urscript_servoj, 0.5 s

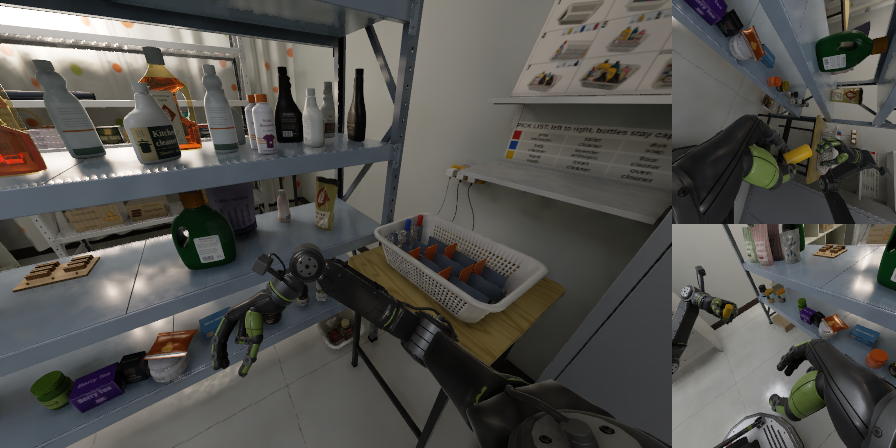R joints 47 26 -38 107 84 -82 39, 393 8 875, -58 48 -66, 75 63 -20, 36, tips 15 21 124, 24 72 125, 6 72 125, -10 41 66, -21 39 59. L joints -1 32 32 104 106 -96 67, 368 294 876, -9 -99 15, -73 16 66, 7, tips 15 -31 125, 17 -60 125, 7 -45 63, -10 -43 56, -22 -42 51. Torso joints 290. Base. Head -29 29. Camera 101 -42 1286, 77 -42 -48, -48 -88 0
servoj([0.8216, 0.4533, -0.6599, 1.8603, 1.4720, -1.4376, 0.6887]) # right
rq_move(159) # right
set_thumb([0.015, 0.021, 0.124]) # right
set_index([0.024, 0.072, 0.125]) # right
set_middle([0.006, 0.072, 0.125]) # right
set_ring([-0.010, 0.041, 0.066]) # right
set_little([-0.021, 0.039, 0.059]) # right
servoj([-0.0179, 0.5639, 0.5656, 1.8128, 1.8496, -1.6716, 1.1719]) # left
rq_move(237) # left
set_thumb([0.015, -0.031, 0.125]) # left
set_index([0.017, -0.060, 0.125]) # left
set_middle([0.007, -0.045, 0.063]) # left
set_ring([-0.010, -0.043, 0.056]) # left
set_little([-0.022, -0.042, 0.051]) # left
set_torso([0.290])
set_base([0.000, 0.000, 0.0000])
set_head([-0.4990, 0.4979])

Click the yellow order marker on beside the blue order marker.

servoj([1.0234, 0.2042, -0.6524, 1.5655, 1.5299, -1.4013, 0.5937]) # right
servoj([0.2775, 0.5182, 0.3471, 1.6333, 1.9593, -1.6823, 1.1791]) # left
rq_move(255) # left
set_thumb([0.017, -0.045, 0.121]) # left
set_index([0.018, -0.047, 0.120]) # left
set_ring([-0.010, -0.044, 0.055]) # left
set_little([-0.021, -0.041, 0.051]) # left
set_base([0.000, 0.000, 0.0001])
